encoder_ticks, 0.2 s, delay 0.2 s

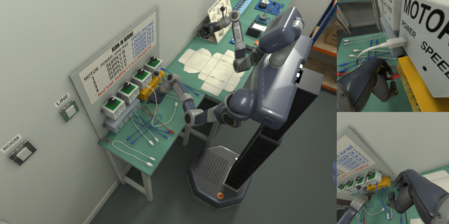R joints 53 44 -12 93 70 -104 41, 489 -324 372, 11 87 -48, 93 -26 -26, 6, tips 17 32 106, 18 63 108, 6 43 74, -10 40 66, -21 39 60. L joints -16 43 -28 49 -21 -85 143, 629 64 76, 53 -15 -83, -1 -99 17, 8, tips 14 -30 107, 18 -63 108, 6 -43 67, -10 -42 58, -22 -41 53. Torso joints 666. Base. Camera 69 819 1216, 28 -51 -81, -86 -51 2
2654,2552,1915,3111,2840,863,2511,6,17,32,106,18,63,108,6,43,74,-10,40,66,-21,39,60,1870,2532,1725,2604,1808,1084,3671,8,14,-30,107,18,-63,108,6,-43,67,-10,-42,58,-22,-41,53,666,0,0,2048

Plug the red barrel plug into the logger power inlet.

2654,2552,1915,3110,2840,863,2511,7,17,32,106,18,63,108,6,44,73,-10,40,66,-21,39,60,1873,2516,1723,2626,1804,1077,3669,7,16,-32,106,18,-62,108,6,-43,73,-10,-41,64,-21,-39,58,666,0,0,2048
